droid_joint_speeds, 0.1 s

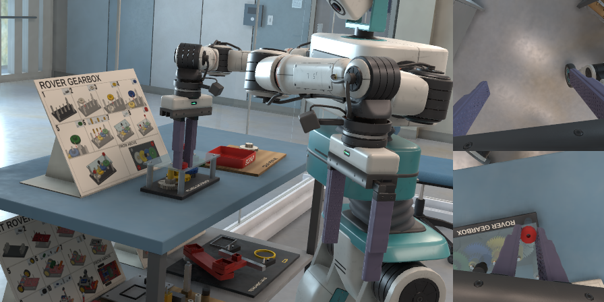R joints 84 45 -80 112 -93 96 126, 420 -181 942, 1 0 -100, 86 51 1, 23. L joints 94 -7 82 109 83 96 77, 314 517 994, 0 0 -100, 0 -100 0, 128. Torso joints 367. Base. Camera 756 1340 1351, -27 -93 -23, -96 26 8

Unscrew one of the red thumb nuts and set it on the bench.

[-0.03, 0.04, 0.03, 0.03, -0.01, -0.03, -2.17, 1.00, 0.00, 0.00, 0.00, 0.00, 0.00, 0.00, 0.00, 0.00, 0.000, 0.000, 0.000, 0.00]
